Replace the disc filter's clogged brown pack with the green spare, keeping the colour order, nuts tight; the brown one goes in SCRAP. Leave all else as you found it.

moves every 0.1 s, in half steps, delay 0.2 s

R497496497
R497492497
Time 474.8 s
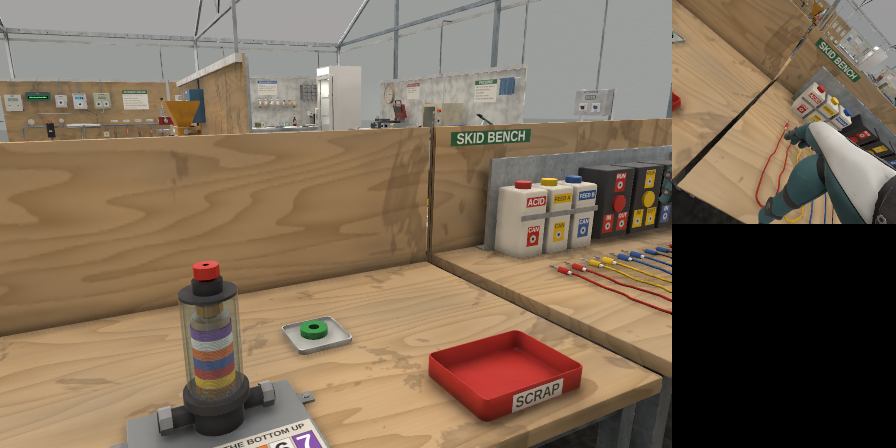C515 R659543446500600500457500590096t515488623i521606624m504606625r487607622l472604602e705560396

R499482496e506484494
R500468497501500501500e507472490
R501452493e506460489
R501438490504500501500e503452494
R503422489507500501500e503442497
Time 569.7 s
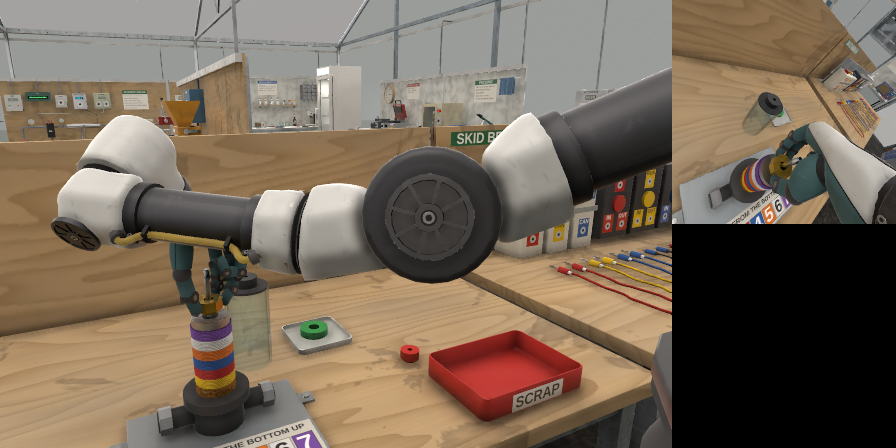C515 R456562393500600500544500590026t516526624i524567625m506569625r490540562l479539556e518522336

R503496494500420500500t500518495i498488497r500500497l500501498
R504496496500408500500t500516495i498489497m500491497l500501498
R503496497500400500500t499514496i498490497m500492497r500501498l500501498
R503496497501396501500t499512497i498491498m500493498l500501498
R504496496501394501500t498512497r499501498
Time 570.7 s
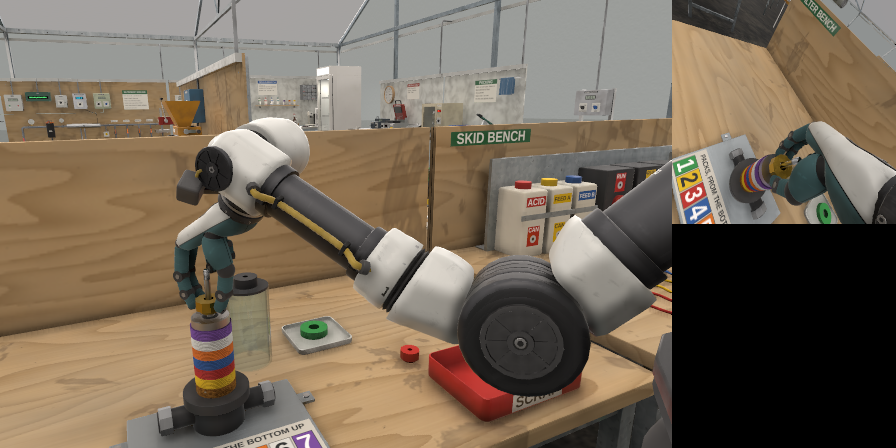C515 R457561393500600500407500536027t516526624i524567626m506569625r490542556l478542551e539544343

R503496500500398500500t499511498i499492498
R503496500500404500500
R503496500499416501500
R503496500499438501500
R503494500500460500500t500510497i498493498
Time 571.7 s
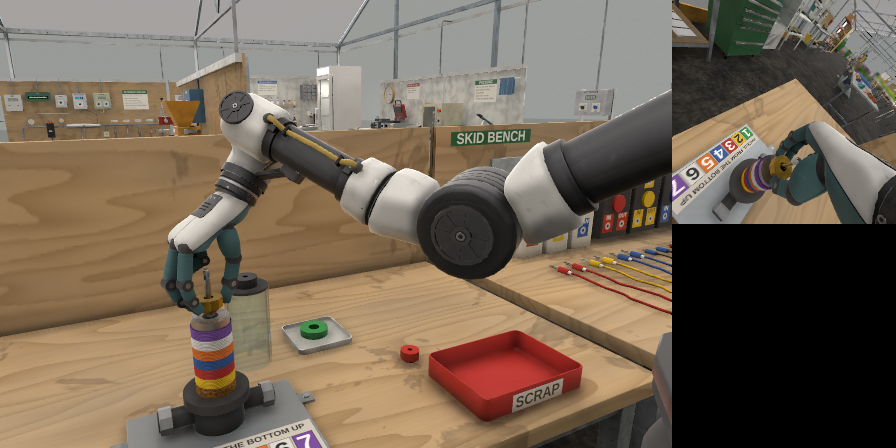C515 R457561393500600500423500436028t515525624i524567626m506569626r490543556l478542551e534529362

hold
Rt500512497
Rt500511498i498492498
R501492499
R501482499t500510498m500494498
R500464500t500509498i498493498
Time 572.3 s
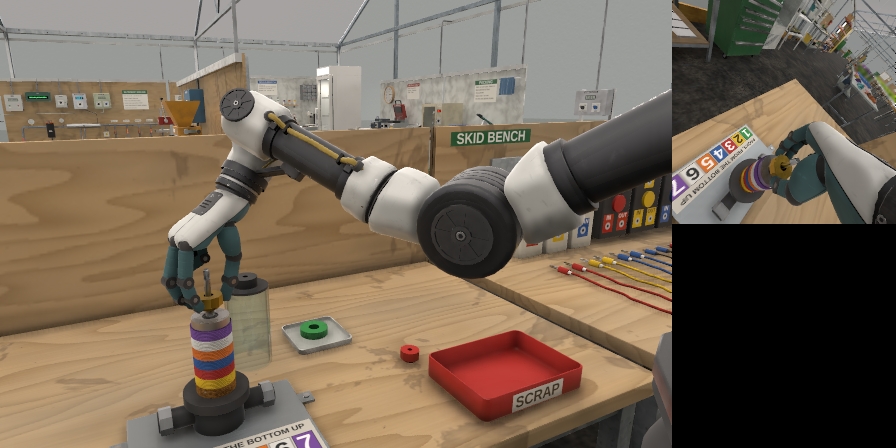C515 R457560393500600500423500437027t515526624i524567626m507569626r490543556l478542551e534528363

R501440499t500508498m500495498
R501428496i499494498
R503432497
R511448500500504500500t501511498
R528470503500510500500t501514496i499493498m500494498
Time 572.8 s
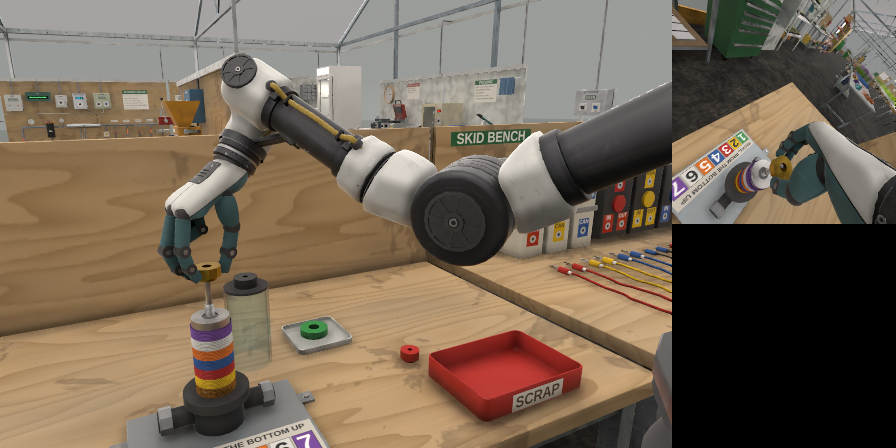C515 R457549393500600500423500437028t515524624i524566625m507568625r490543556l478542551e533526364

R551494506500516500500t501516496i499492498m500493498
R575520510500524500500
R589538513499532499500
R595550513499536499500
R595556513500538500500t502515496
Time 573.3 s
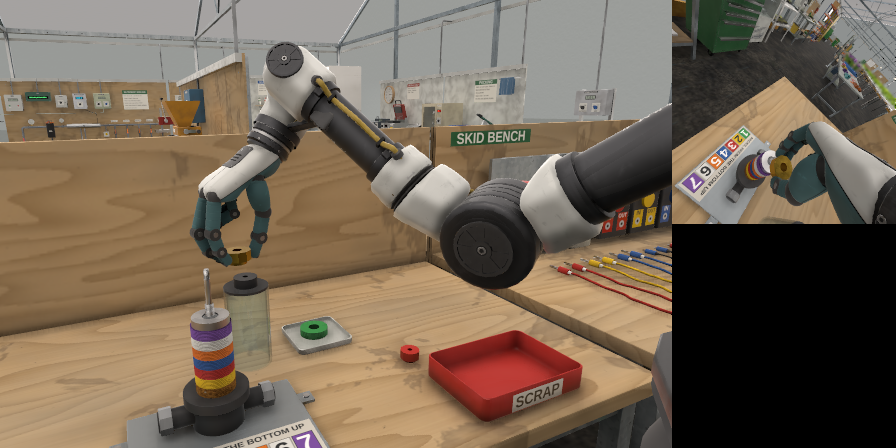C515 R472548396500600500412500452027t515525624i524566625m507568625r490543556l478542551e547537368

R590560512500536500500
R588564512500536500500
R585566512500538500500
R585570512500538500500
R579572512500538500500
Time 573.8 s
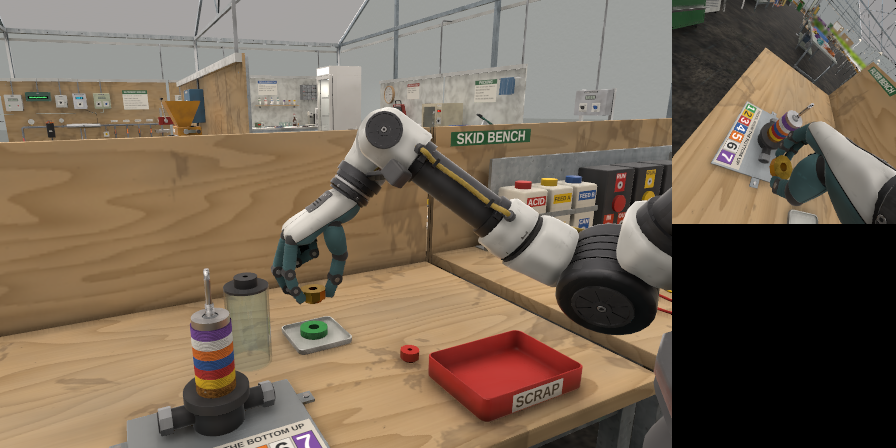C515 R493563400500600500402500481027t515525624i524566625m507568625r490543556l478542551e575548371

R576576512500538500500
R572580510500536500500
R566586510500532500500
R554586509500524500500
R540582506501518499500
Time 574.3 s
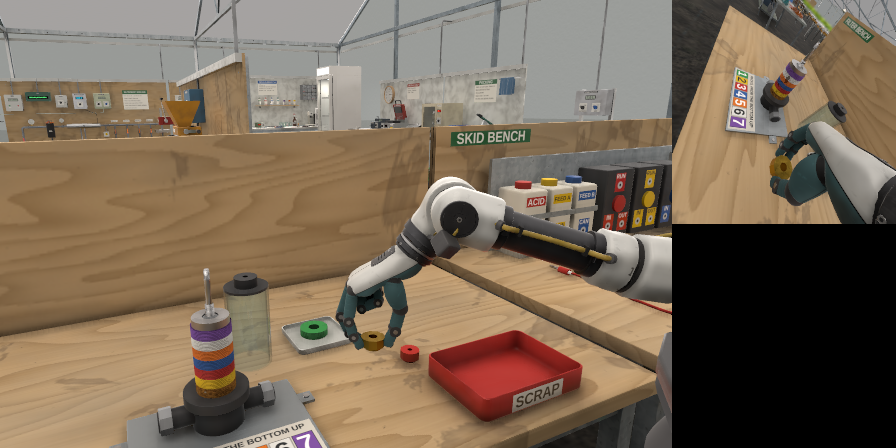C515 R515587404499600500401499517027t515525624i524566625m507568625r490543556l478542551e612548369

R521570502501510499500
R507554499
R500532497
R499518499t501509498i499495499m500495499
Rt500502500i500499500m500499500
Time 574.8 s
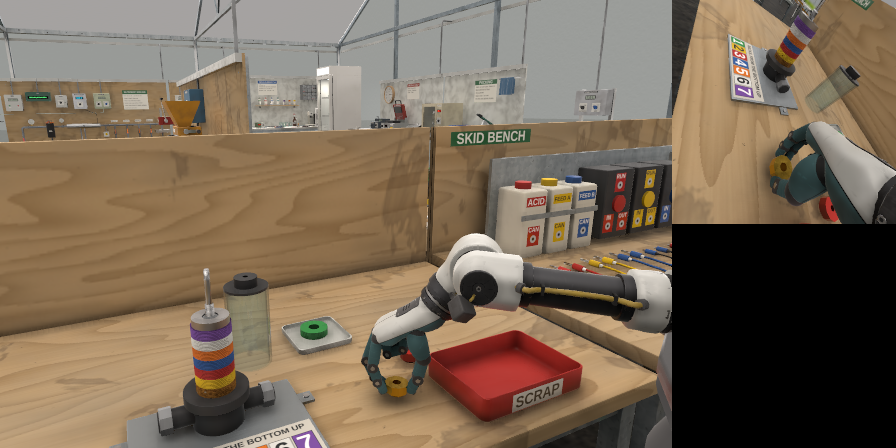C515 R521604405500600500403500525027t515525624i524566625m507568625r490543556l478542551e615552361

R499500499t500498500i500501500m500501500
Rt500497500i500503500m500504500
Rt500494500i500508500m500507500r500500501l500500501
Rt500490500i499512500m500510500r500500503l501498503
Rt500493500i499509500m500506500r500499503l501497504
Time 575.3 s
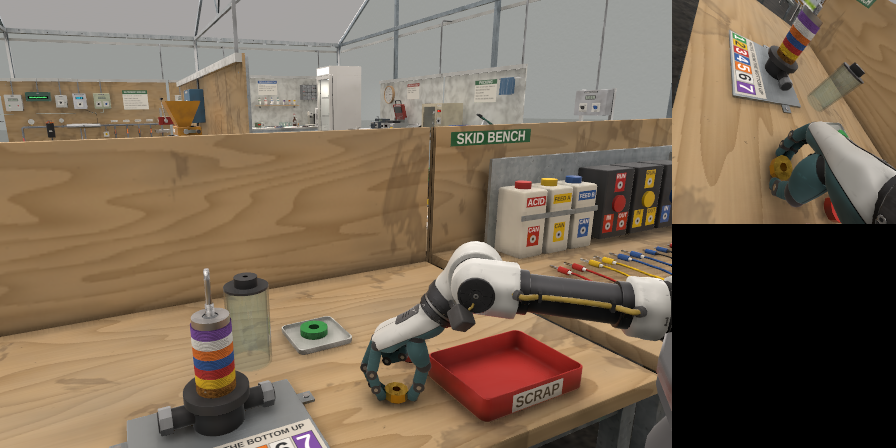C515 R521605405500600500403500525035t515521624i525570626m507573626r490543556l478542551e614553360

Rt500497500r500498506l500499503
Rr500499504l500499502
Rr500500504l500500502
R499494499t500493500i500507500m499507500r500500502
R499486499t500483500i500517500m499517500r500500502l500500502
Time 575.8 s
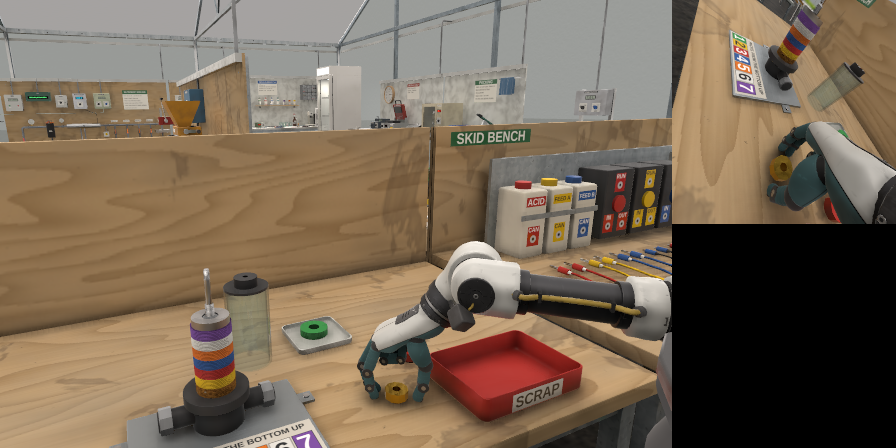C515 R521605405500600500403500525049t515515624i524579626m507579626r490541562l478540555e614553360

R499476499r500500502
R499464499l500500502
R499460499r500499501l501500502
R500468497r500499501
R500478497
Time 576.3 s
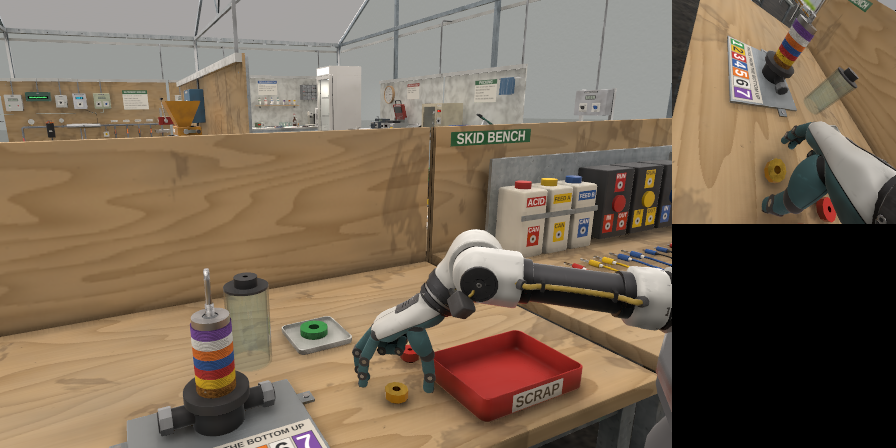C515 R521599405500600501403500525082t515498624i524596626m506595626r490541566l478539559e616550364

hold
hold
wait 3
R497498500
hold
hold
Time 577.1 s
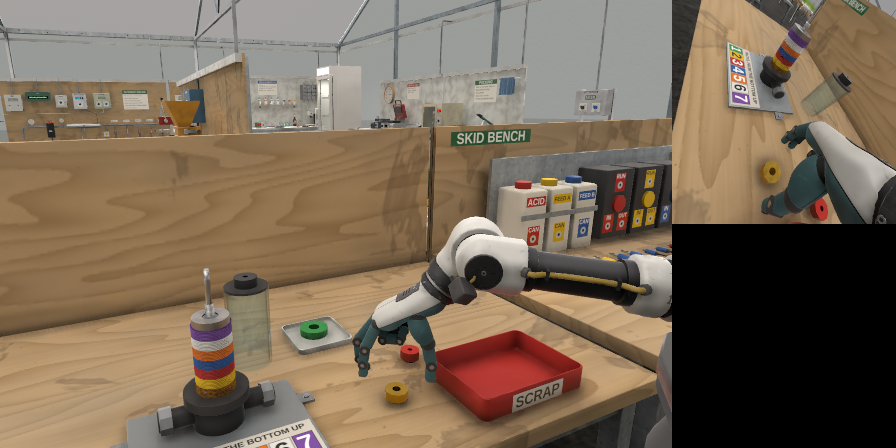C515 R521596405500600500403500525083t515498624i524596626m506595626r490540566l479539559e617549365

R499498499
Rt500499500i499501500m500498499
Rt500497500i497504500m499482495
Rt500494500i494507499m499457477
Rt500492499i493507498m500455460
Ri495505498m501471458
Rt500497499m501490477
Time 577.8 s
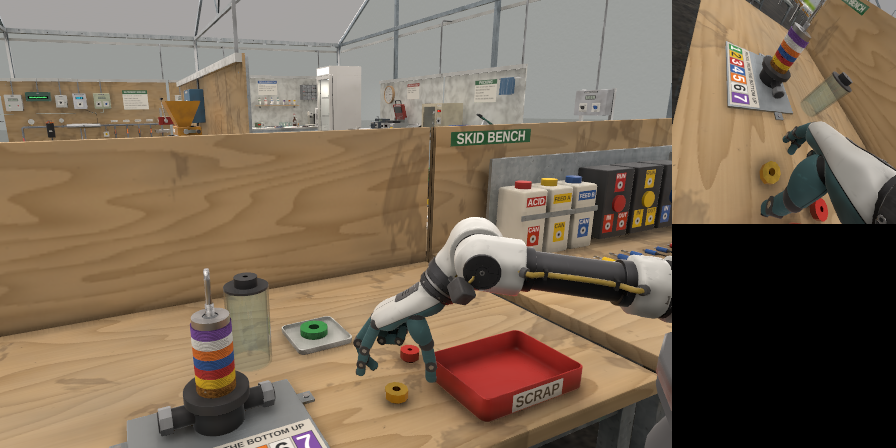C515 R521596405500600500403500525074t515493624i519602625m505561611r490540566l479539559e616549365

hold
Rm500500495
Rt500499500
hold
hold
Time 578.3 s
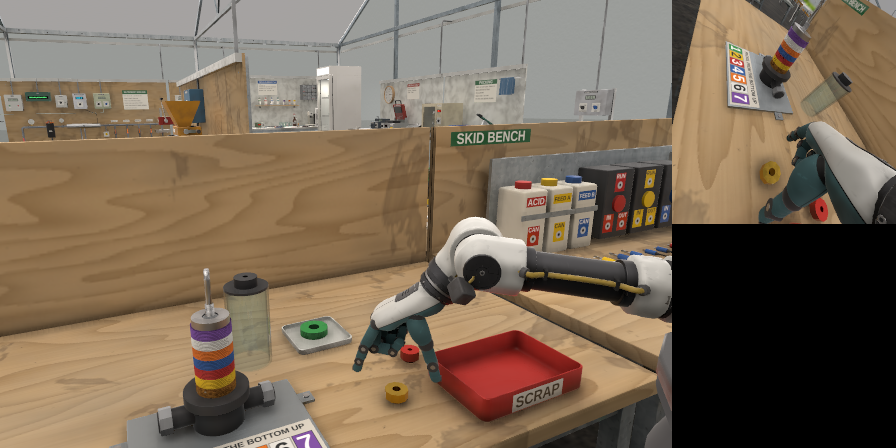C515 R521596405500600500403500525071t515488623i516606624m506544576r490540566l479539559e616549365

hold
hold
R487490499497504500500t500507502i499490502
R476482498496506501500t500514502i499482502
R462474498490510504500t500513501i500485501
R453470495484514504500t500510500i500495500
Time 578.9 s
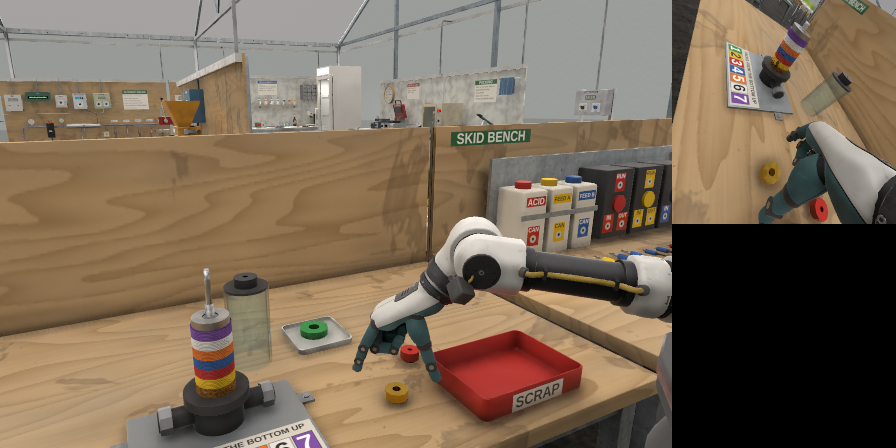C515 R520596405500600500403500526069t515489623i515603624m506544574r490540566l479539559e615550365

R448466498479520507500i500499500
R451468498477524508500
R451468498477526511500
R452470497476526513500t500499500i500494500m500500499r500500499
R449470497476526515500t500501500i500499500m501500500r499500500
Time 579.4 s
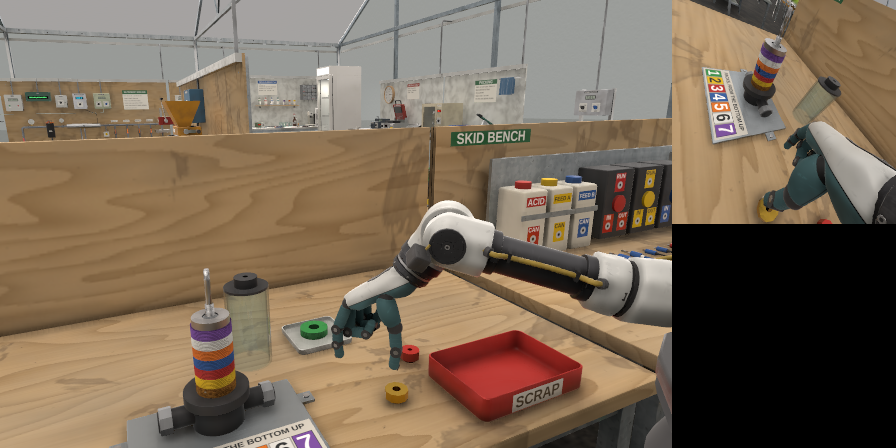C515 R508589404494599485409500540047t515504625i515589625m506544574r490540566l479539559e604553365

R451470495479526515500t501506500i501495500m500500499r500500499
R451470495479526515500t500502500i500503500m500500501r500500501
R451472495480526517500
R449472494479526518500
R452474494480526520500i500501500
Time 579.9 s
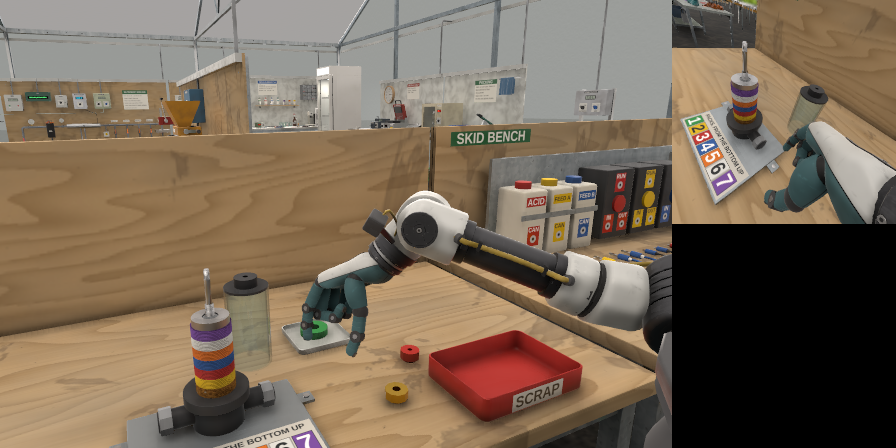C515 R495581403476592468421500561042t515507625i515585626m506544574r490540566l479539559e594555364

R451476493481526521500
R451478490484524521500r500500499
R449480488486524520500
R449482488487522518500
R445486487489518517500
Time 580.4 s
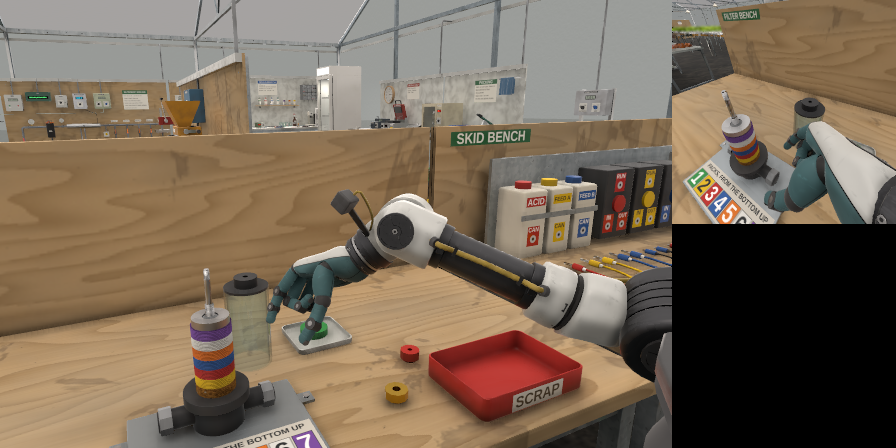C515 R480575401452579461437500578045t515506625i515588626m506544575r490540566l479539559e585557358

R446492486493514513500
R449506483496510507500
R455520480
R462528479
R469528480501500501500t500502500i500497500
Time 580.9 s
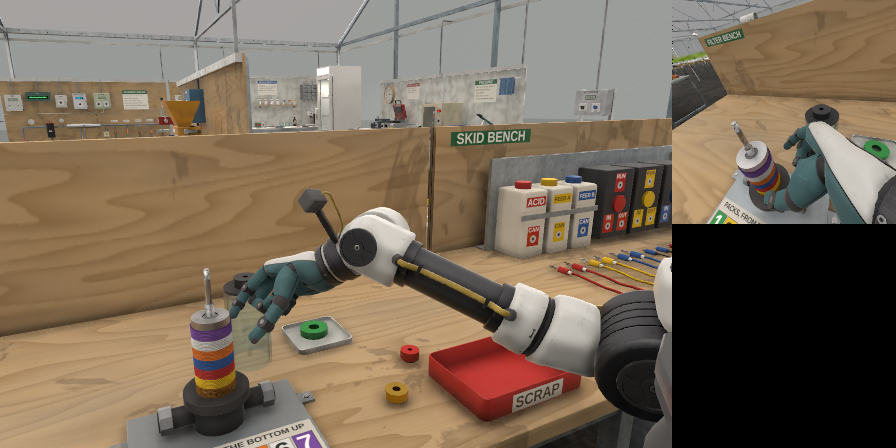C515 R466573398437568463449500586045t515506625i515588626m506544575r490540566l479539559e573559349

R477522483
R485514487t500502500i500497500
Rt500502500i500497500m500500499
R499498496i500499500
Rt500504500i500495500
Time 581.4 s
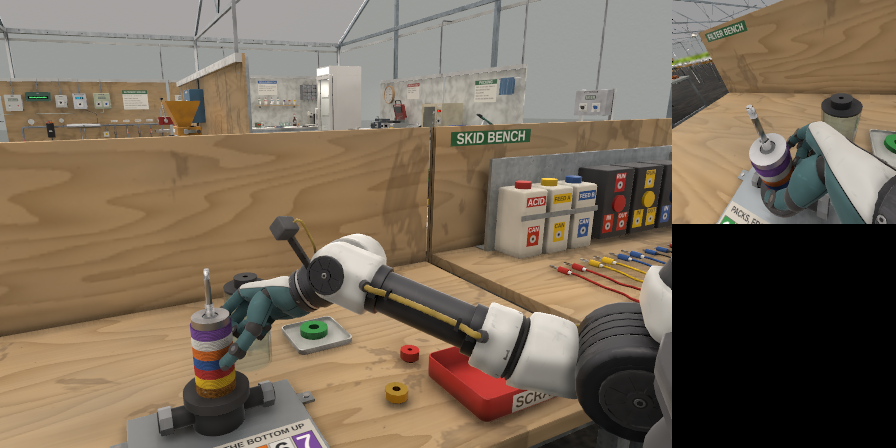C515 R458580394436568463450500586042t515508625i515585626m506544575r490540566l479539559e566559343

Rt500502500
Rt500509500i500488500m500500501
Rt500510500i500489500
Rt500504500i500494500
R501498499t501503499i501494499m500500499
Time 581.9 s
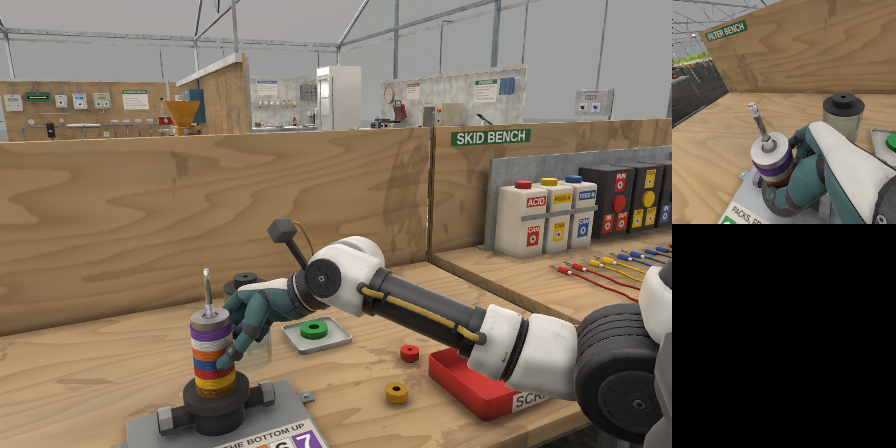C515 R458580394436568463450500586032t515513625i515577626m506544574r490540566l479539559e566559343

Rt501510498i502487497m500500497r500500497l500500497
Rt501517497i502482496
Ri502484497m500500497r500500497
Rt501519497i502482496m500500497r500500497l501501498
Rm500500497l501501498
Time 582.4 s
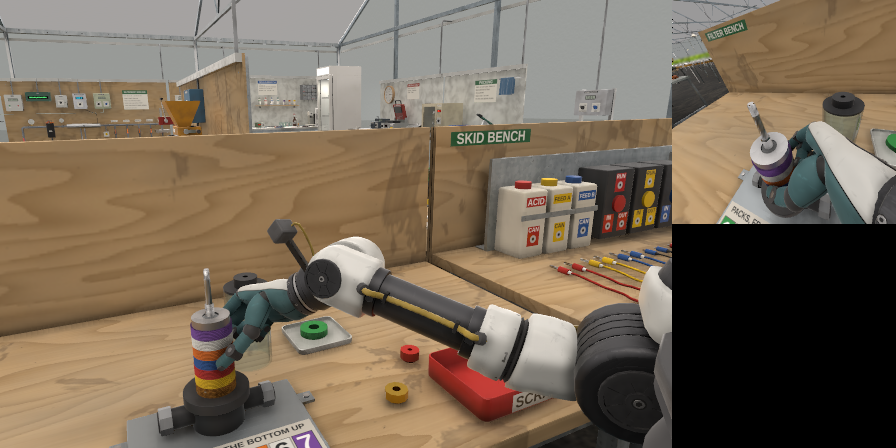C515 R458580394436568463450500586031t515513624i516574625m506544571r490540563l479539557e566559343

Ri501482496m500500497r500500497l501501498
Rm500500497r500500497l500500498
hold
Rm500500497r500501498l500500498
hold
R503496497
Rm500501498r500501499l500501499
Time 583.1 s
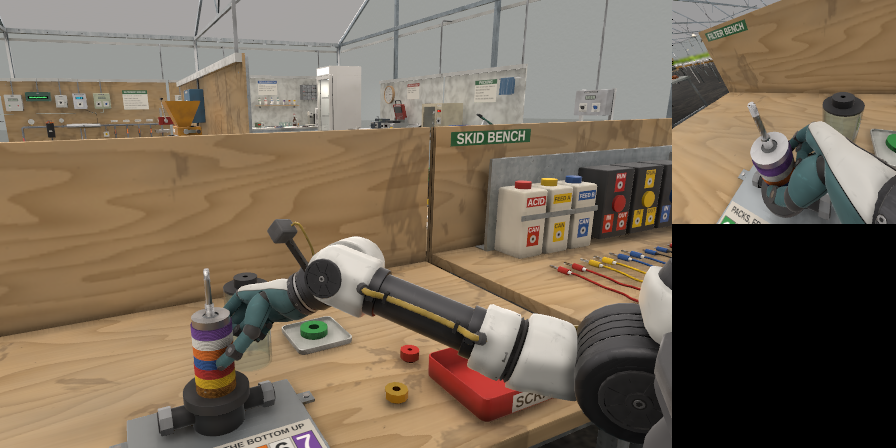C515 R458580394436568463450500586030t515514624i515575625m506544565r490541558l479541552e566559343

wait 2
R503486497r499501499
R503474497
R501454499
R503438497
R503434497
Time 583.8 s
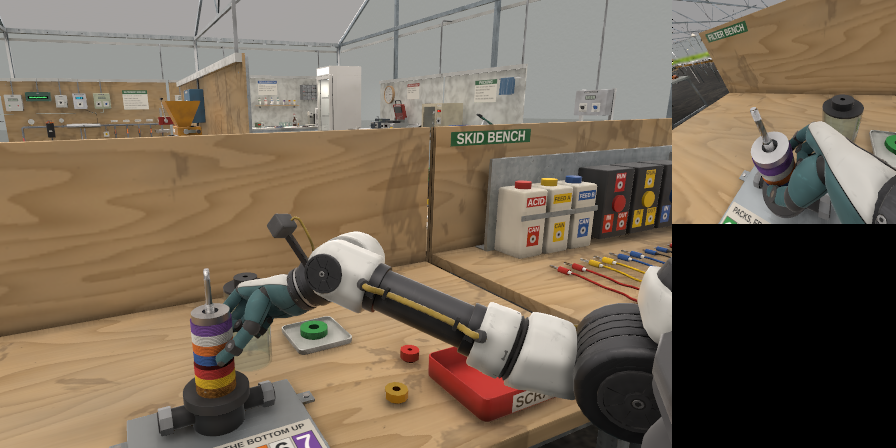C515 R458576394436568463450500586031t515514624i515575625m506545563r490542556l478542551e566559344

R503442497
R501456499
R501470499
hold
R503492497
